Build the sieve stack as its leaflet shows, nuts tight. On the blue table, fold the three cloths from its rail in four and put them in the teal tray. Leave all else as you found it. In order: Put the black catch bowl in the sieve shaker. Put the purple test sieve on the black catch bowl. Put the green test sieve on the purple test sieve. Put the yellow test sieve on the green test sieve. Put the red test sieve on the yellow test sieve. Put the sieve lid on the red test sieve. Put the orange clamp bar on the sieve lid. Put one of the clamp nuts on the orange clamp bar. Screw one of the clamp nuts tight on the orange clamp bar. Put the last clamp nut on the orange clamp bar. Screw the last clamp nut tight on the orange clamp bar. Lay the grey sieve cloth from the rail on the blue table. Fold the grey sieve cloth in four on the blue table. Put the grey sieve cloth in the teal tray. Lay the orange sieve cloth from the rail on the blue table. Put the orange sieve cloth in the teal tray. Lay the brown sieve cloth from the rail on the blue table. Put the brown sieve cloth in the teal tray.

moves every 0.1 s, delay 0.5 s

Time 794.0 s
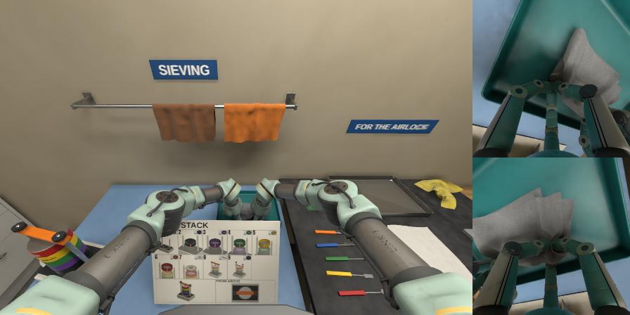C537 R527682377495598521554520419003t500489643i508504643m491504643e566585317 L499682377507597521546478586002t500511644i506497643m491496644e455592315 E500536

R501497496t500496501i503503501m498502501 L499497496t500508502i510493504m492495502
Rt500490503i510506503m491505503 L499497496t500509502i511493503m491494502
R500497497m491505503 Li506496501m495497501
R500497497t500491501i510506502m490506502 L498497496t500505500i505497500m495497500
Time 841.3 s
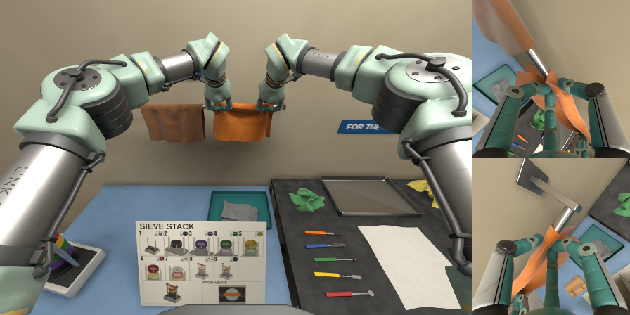C537 R530558410500578563500563422010t500477647i506506642m494505642e568519313 L486558410500577564500436577008t500519645i506494641m494494642e444523316 E500536

R500499499 L500497499t500495499i497502499m503502499
R500499499t500505499m504497498 L500497499t500495498i496503498m504503498
R499498499i496497498 L500496499t500494498i495504498m505504498
R499497499t500505498 Lt500494498i495504497m505504497
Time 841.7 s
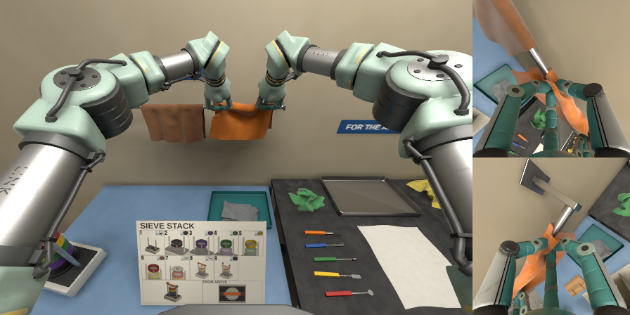C537 R530557410500577563500563423002t500486643i506503642m494503641e568518313 L486557410500577563500437577009t500516645i509494643m491494643e444523316 E500536

Rt500506498i495497498m505497498 L500496499t500494498i494505497m506504497
R500497500 L500497499
R500497499i495496497 L500496499t500494498i494505497m506504497
R500497499t500506498i494495497m506495497 Lt500493497i494506496m507505496
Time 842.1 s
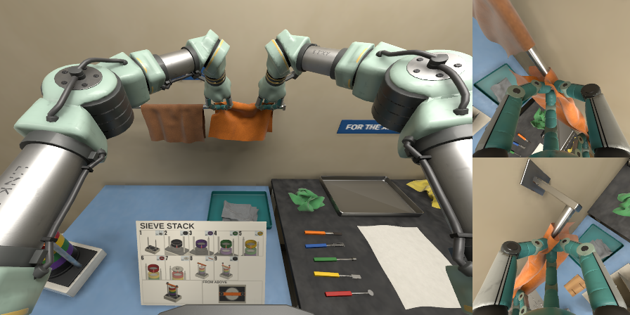C537 R530557410500578563500563422001t500487644i506504642m494504642e568518313 L486557410500577563500437577003t500512644i506495643m494496643e445523316 E500536

Rt500506497i493495496m507495496
R500498499t500507497 Li493506496
R500498499
L499499498
